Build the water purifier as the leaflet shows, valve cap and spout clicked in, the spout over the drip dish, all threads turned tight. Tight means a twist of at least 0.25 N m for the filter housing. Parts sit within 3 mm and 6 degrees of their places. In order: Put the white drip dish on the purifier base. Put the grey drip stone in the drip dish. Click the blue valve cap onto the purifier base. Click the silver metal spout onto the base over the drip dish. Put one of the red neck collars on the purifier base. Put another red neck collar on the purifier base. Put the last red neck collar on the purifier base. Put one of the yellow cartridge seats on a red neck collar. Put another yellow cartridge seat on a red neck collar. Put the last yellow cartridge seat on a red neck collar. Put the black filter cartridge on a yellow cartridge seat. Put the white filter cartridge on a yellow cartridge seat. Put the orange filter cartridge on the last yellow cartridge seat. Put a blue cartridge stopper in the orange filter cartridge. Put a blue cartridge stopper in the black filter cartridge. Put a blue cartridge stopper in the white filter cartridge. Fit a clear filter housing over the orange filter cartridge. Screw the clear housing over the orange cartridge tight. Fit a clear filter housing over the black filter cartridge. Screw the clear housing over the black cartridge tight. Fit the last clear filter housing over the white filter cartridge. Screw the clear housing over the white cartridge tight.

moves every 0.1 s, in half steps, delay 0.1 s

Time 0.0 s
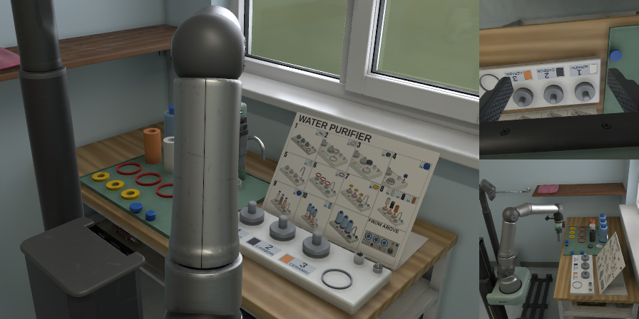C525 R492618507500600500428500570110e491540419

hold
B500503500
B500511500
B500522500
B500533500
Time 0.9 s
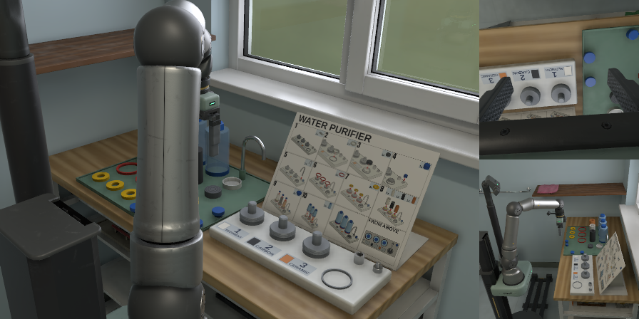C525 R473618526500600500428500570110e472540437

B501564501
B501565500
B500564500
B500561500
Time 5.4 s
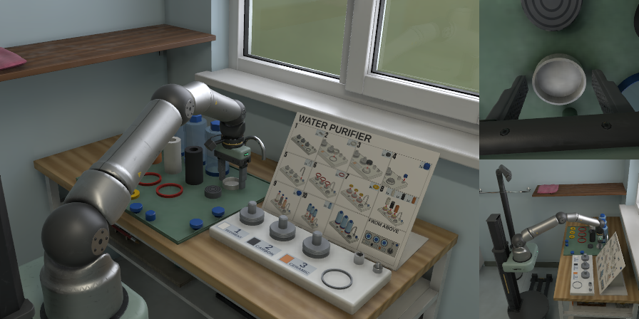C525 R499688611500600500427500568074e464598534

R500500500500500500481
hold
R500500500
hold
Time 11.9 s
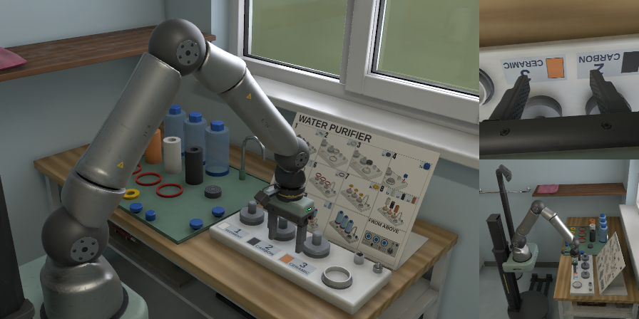C525 R528675511500600500427500568069e474552479

R426500572
R432500578
R437500582
R443500587
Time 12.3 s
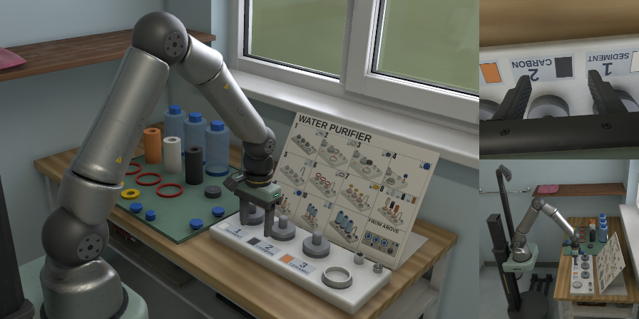C525 R512675527500600499427500568065e466551485

R447500589
R452500593
R456500595
R463502598
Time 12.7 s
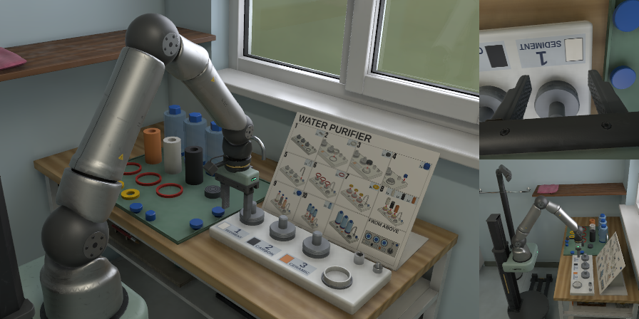C525 R499675550500600499427500568065e460554497

R467502597
R471500600502500499500
R471500600
R471504600
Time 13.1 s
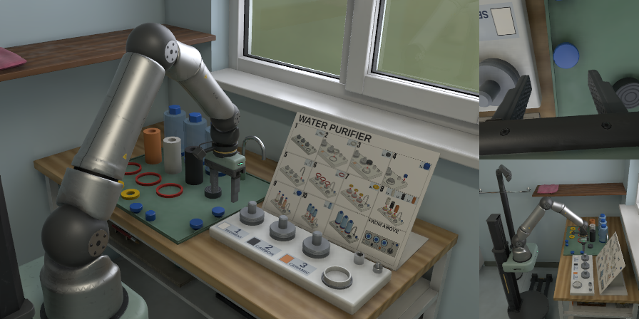C525 R492675572500600500427500568065e458561509

R471508600
R474514593
R476520579
R484522555
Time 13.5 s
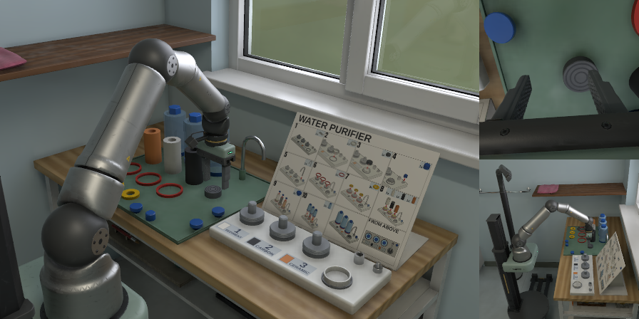C525 R486678592500600499427501568065e456572521

R491522530
R498516511
hold
R498500501
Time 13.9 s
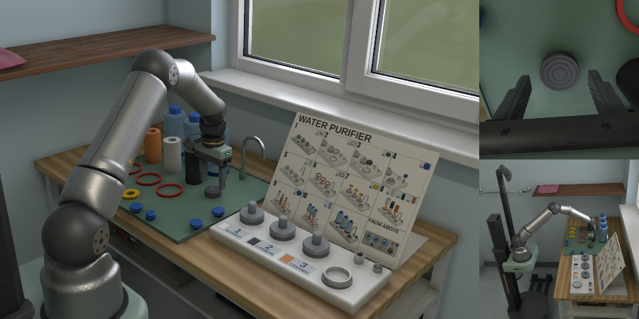C525 R484681596500600500427500568065e456576524

hold
hold
R500510500
R500522500
R500526500
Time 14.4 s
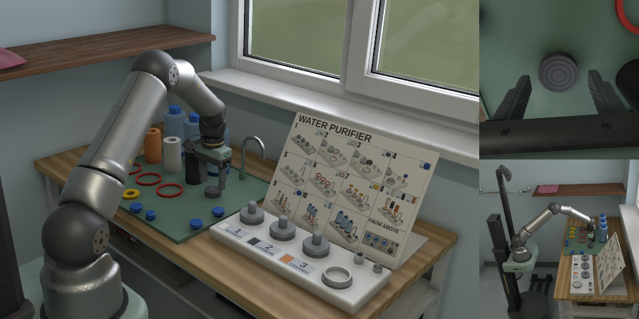C525 R484683596500600500427500568065e456576524

R500520500
R500512500
hold
hold
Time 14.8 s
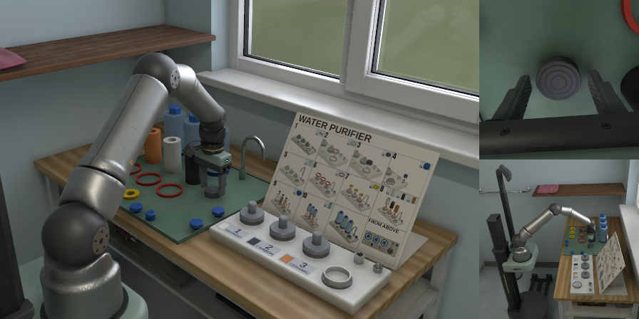C525 R484687596500600500427500568065e457578526

R500500500500500500481
hold
hold
hold
